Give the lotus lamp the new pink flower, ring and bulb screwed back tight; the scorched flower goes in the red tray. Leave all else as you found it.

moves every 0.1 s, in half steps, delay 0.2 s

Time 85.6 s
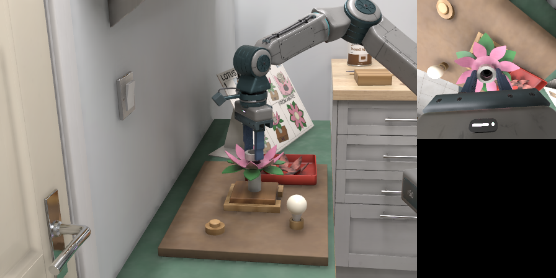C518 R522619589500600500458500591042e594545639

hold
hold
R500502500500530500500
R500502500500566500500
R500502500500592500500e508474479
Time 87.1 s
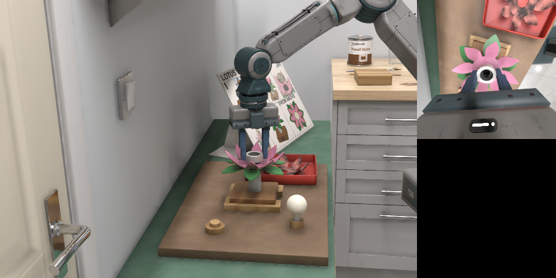C518 R522619589499600499600501495042e598529621

R500502500500612500500
R500502500501612498500
R500502500501612498500e502490469
R500502500500612500500
R500502500500612500500
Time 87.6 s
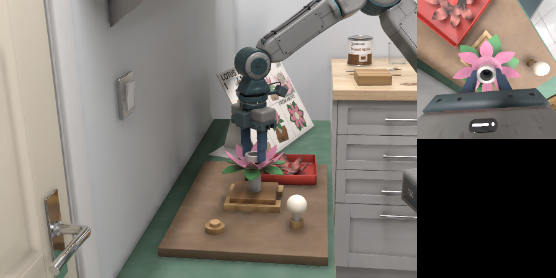C518 R522619589499600500547500412042e600525612

R500502500501612498500
R500502500500612500500
R500502500500612500500
R500502500500612500500e500494477
R500502500500612500500
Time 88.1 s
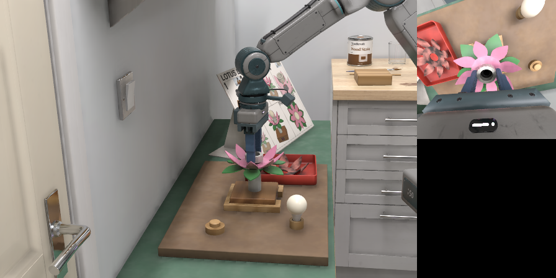C518 R522619589499600500448499414042e600522603

R500502500500612500500
R500502500500612500500
R500502500500612500500
R500502500500612500500
R500502500500612500500e499500479
